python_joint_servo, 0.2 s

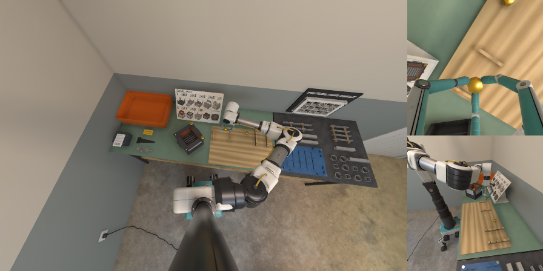R joints 74 52 -91 113 75 -82 -111, 523 -226 935, 0 0 -100, -99 11 0, 24, tips 0 -18 199, 16 9 199, -16 10 199. Torso joints 473. Base. Camera 36 -14 1974, 39 -2 -92, -7 -100 -1
arm.servo_j([1.291, 0.909, -1.589, 1.980, 1.309, -1.426, -1.943])
arm.gripper.move(0.024)
arm.move_thumb(0.000, -0.018, 0.199)
arm.move_index(0.016, 0.009, 0.199)
arm.move_middle(-0.016, 0.010, 0.199)
torso.move(0.473)
base.move(0.000, 0.000, 0.000)

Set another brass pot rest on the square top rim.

arm.servo_j([1.327, 0.794, -1.581, 2.009, 1.331, -1.483, -2.016])
arm.gripper.move(0.010)
arm.move_thumb(0.000, -0.007, 0.195)
arm.move_index(0.000, -0.001, 0.193)
arm.move_middle(-0.001, 0.001, 0.193)
